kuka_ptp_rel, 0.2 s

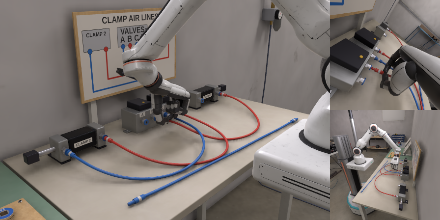R joints -21 37 102 -65 78 119, 592 34 40, 3 -9 -100, -4 -100 9, 0, tips 23 55 155, 27 76 157, 9 65 88, -15 62 79, -31 60 72. Torso joints 522. Base. Camera -125 802 473, 65 -68 -34, -72 -69 -1

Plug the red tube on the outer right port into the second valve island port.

PTP_REL {A1 0.02, A2 0.17, A3 -0.27, A4 -0.01, A5 0.08, A6 -0.12}
GRIP(0.3)
